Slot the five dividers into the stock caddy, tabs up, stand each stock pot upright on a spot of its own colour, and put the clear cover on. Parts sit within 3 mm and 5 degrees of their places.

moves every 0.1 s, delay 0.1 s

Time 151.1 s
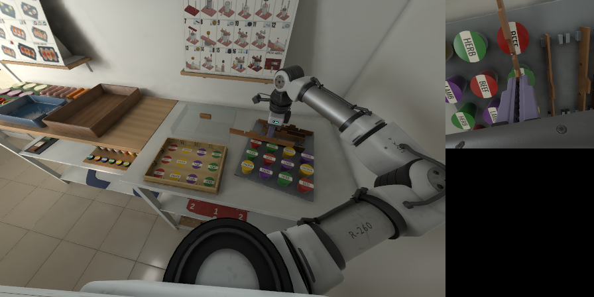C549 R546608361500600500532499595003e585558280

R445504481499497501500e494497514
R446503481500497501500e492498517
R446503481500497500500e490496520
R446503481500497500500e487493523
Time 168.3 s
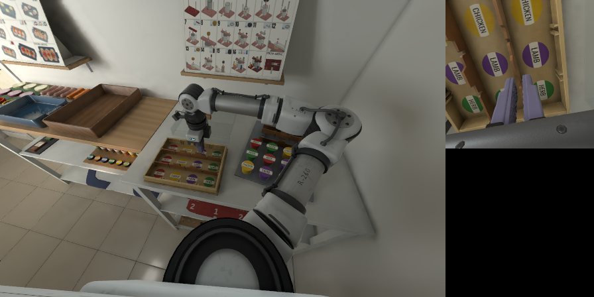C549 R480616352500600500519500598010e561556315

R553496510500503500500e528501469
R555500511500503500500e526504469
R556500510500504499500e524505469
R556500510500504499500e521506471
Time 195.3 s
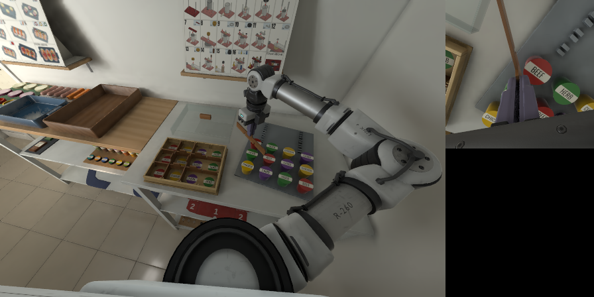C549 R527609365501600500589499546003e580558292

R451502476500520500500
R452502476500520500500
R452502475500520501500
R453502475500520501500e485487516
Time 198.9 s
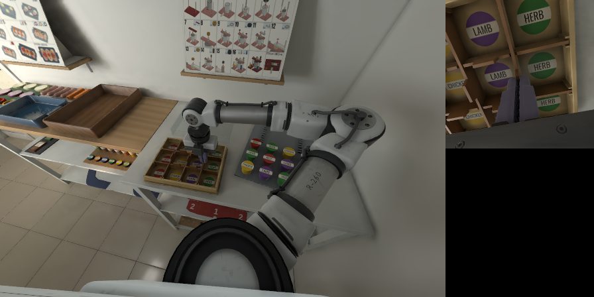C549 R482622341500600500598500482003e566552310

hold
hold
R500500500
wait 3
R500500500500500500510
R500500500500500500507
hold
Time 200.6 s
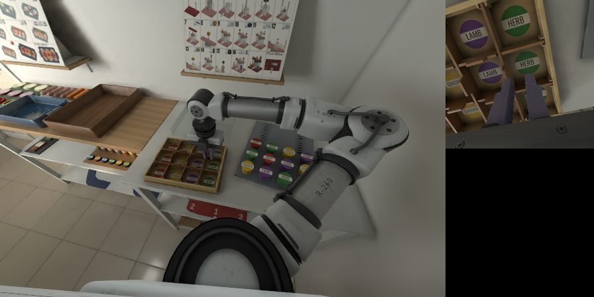C549 R489614340500600500597500476024e569549304

R554500494500512500527e529502452
R554501494500512500500e525504452
R553500494500512500500e521504453
R553500494500512500500e517504454
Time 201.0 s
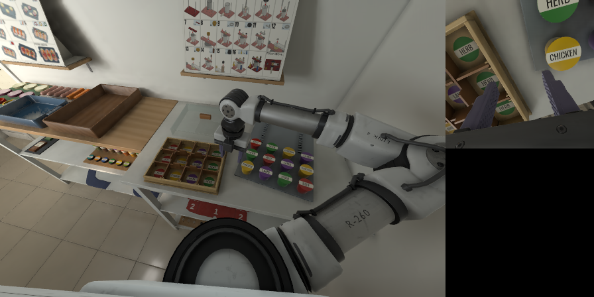C549 R511613337500600500591500459058e581550285

R554500494500512500500
R554500494499512499500
R553500494499512499500
R553500494500512499500e505503463
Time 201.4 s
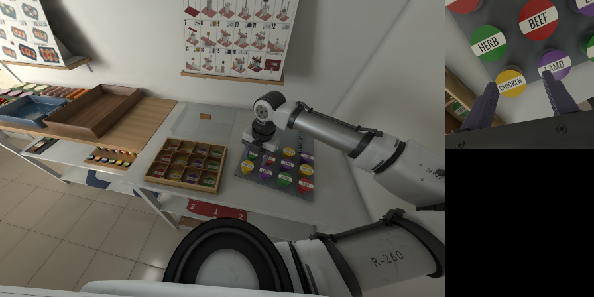C549 R534613335500600500583500444058e588552265

R553500494500512500500e503501465
R553499494500512500500e502502468
R553500494500512500500e501503472
R553500494500512499500e500503476
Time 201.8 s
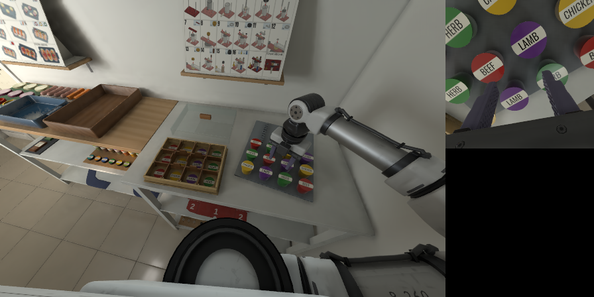C549 R556613333499600500572500430058e590554250

R552500495500512499500e500503480
R548500495500511499500e500504484
R537500496500508499500e500503489
R524500497500505500500e499500494
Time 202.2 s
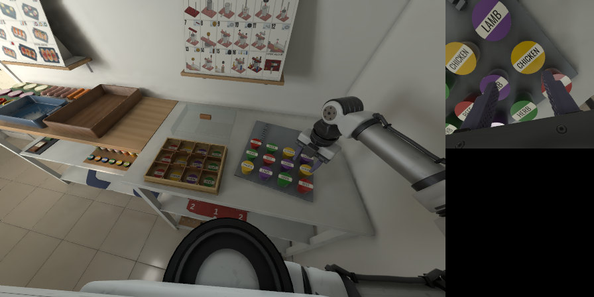C549 R577614330500600500559500419058e590556242

R511500499e499498497
R503500500500501499500e500500499
hold
hold
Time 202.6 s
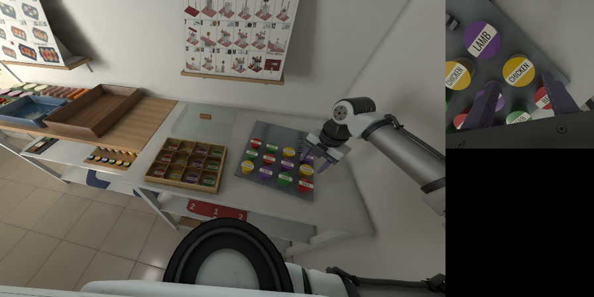C549 R582613330500600500557500418058e590556240

R500505501
R500511501
R500517500
R500519500
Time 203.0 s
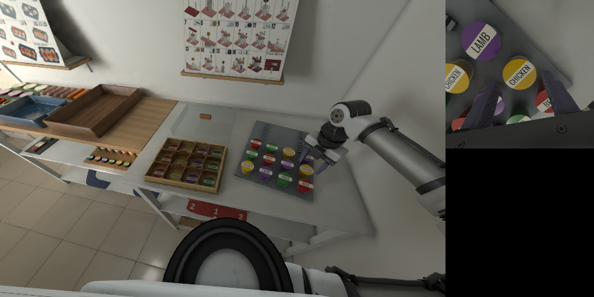C549 R581617330500600500557500418058e590557241

R500517500
R500513500e501505499
Re500500499
R500502500
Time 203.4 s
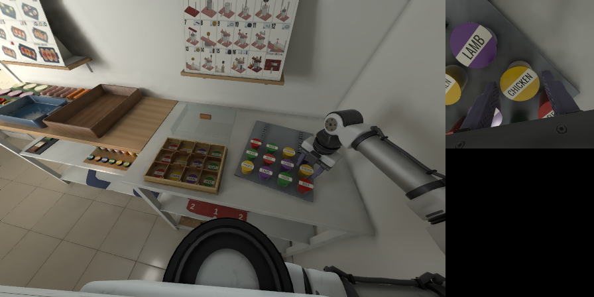C549 R581623330500600500557500418058e591561241

hold
R500500500500500500489
hold
hold
hold
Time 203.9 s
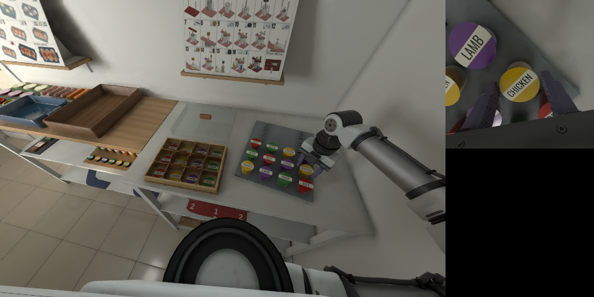C549 R581623330500600500557500418049e591560241

R500498500500500500497
R500491500
R499482500
R493469500
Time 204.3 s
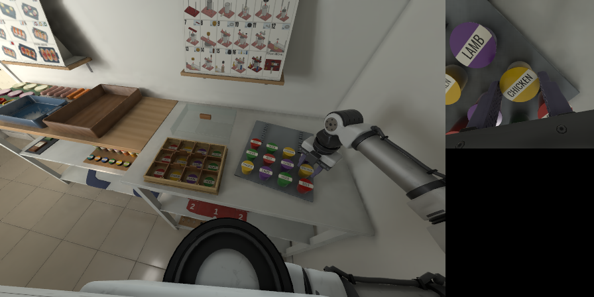C549 R581622330500600500557500418048e591560241

R483460500e495478501
R466470500e495478505
R451487500e497485509
R444499500e499492513
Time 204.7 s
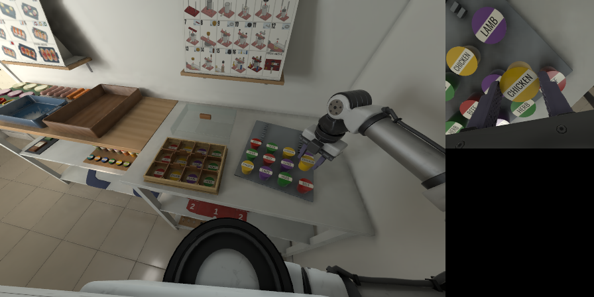C549 R574608330501600500557500418048e589552241

R442502500500500501500e499493517
R442502499e498492521
R442501499e497491526
R442501500e496490530
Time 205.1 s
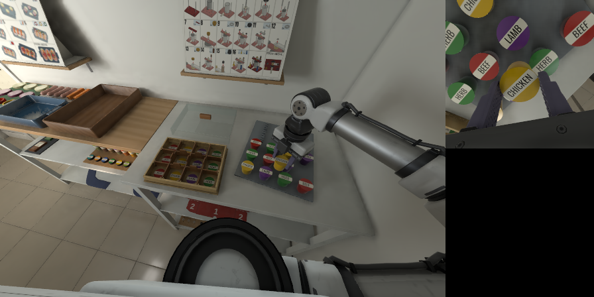C549 R550608330500600500557500418048e588548248

R442501500e495492535
R443501499e497505542
R443501499e494506547
R443502500
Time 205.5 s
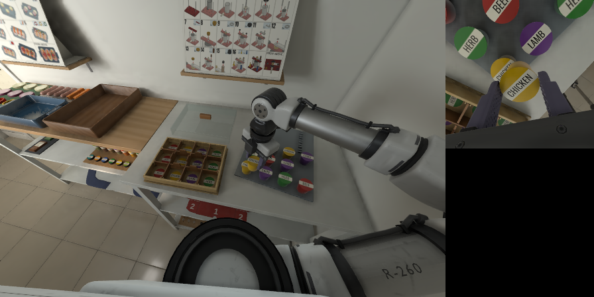C549 R526609329500600500556500417048e587546263

R442502500e483500553
R442501499e480506556
R443501500e474501555
R443501500e468495553
